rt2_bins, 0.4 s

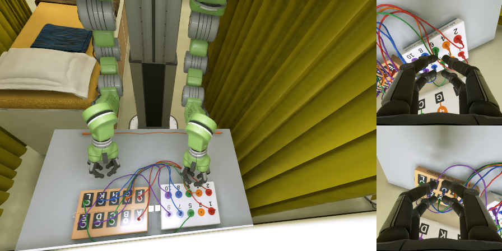R 567 -180 148, 33 -12 -94, -27 94 -21, 9, tips 18 -12 147, 18 13 147, -18 12 147, -18 -13 147. L 624 154 174, 34 6 -94, 43 88 21, 9, tips 18 13 147, 18 -12 147, -18 -12 146, -18 13 147. Base. Camera 795 4 851, -51 19 -84, 10 98 16

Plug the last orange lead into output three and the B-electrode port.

0 80 101 123 73 179 171 236 128 128 128 128 128 128 128 128 128 128 128 128 71 163 126 189 165 89 236 128 128 128 128 128 128 128 128 128 128 128 128 128 128 128
